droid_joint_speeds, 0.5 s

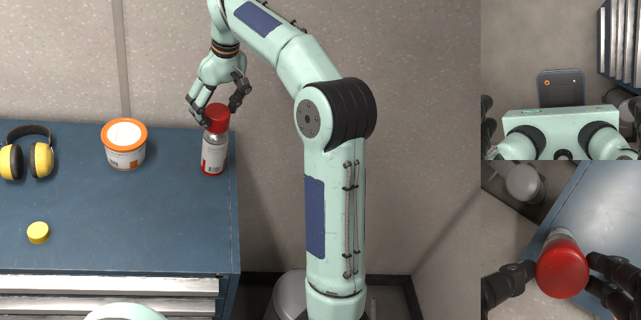R joints 44 7 -22 77 -34 94 -123, 257 -746 210, 0 0 -100, 87 50 0, 54, tips 0 -39 176, 15 38 178, -15 38 178. L joints -54 14 -3 86 -51 116 102, 368 -15 358, 0 0 -100, 0 -100 0, 152, tips 0 92 177, 15 -91 178, -15 -91 178. Torso joints 538. Camera 328 93 1000, -11 -65 -75, -99 4 12

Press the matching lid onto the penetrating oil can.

[0.03, 0.00, -0.01, 0.15, 0.13, -0.22, 0.05, 0.74, 0.000, 0.020, -0.006, 0.000, -0.017, -0.004, 0.000, -0.014, -0.004, 0.00, 0.00, 0.00, 0.00, 0.00, 0.00, 0.00, 0.00, 0.000, 0.000, 0.000, 0.000, 0.000, 0.000, 0.000, 0.000, 0.000, 0.000]
